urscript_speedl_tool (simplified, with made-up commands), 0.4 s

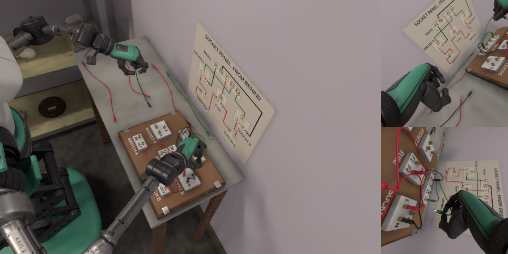R 116 770 420, 74 67 9, -7 -5 100, 0, tips 18 35 106, 19 53 107, 6 45 63, -10 42 56, -22 41 51. L -126 737 747, 30 95 1, -95 30 -7, 5, tips 17 -32 106, 18 -61 107, 7 -43 75, -10 -40 66, -22 -39 60. Base. Camera 900, 8 82 57, 99 -10 0

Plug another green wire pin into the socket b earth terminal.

right: speedl(in_tool([0.047, -0.037, 0.055, -0.09, -0.16, -0.19]), a=5)
right: rq_move(255)
right: set_thumb([0.000, 0.000, 0.000])
right: set_index([0.000, 0.000, 0.000])
right: set_middle([0.000, 0.000, 0.000])
right: set_ring([0.000, 0.000, 0.000])
right: set_little([0.000, 0.000, 0.000])
left: speedl(in_tool([0.000, 0.000, 0.000, 0.00, 0.00, 0.00]), a=5)
left: rq_move(242)
left: set_thumb([0.000, 0.000, 0.000])
left: set_index([0.000, 0.000, 0.000])
left: set_middle([0.000, 0.000, 0.000])
left: set_ring([0.000, 0.000, 0.000])
left: set_little([0.000, 0.000, 0.000])
set_base([0.000, 0.000, 0.000])
